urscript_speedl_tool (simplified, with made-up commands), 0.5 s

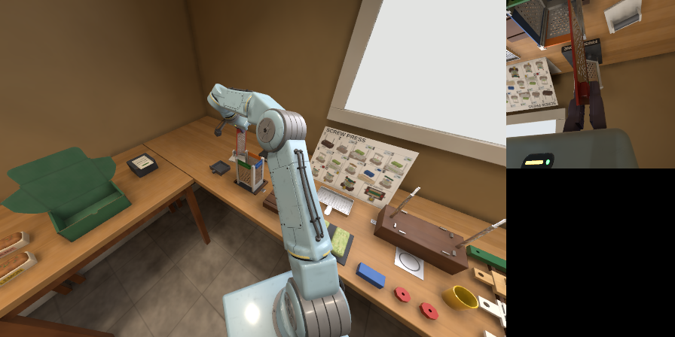R -61 385 718, 30 87 39, -80 0 60, 8. Base. Head -17 41. Camera 706, 0 66 75, 100 0 0

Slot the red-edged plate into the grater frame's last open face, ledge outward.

speedl(in_tool([0.012, -0.001, 0.027, -0.01, -0.03, 0.00]), a=5)
rq_move(255)
set_base([0.000, 0.000, 0.000])
set_head([0.00, 0.00])
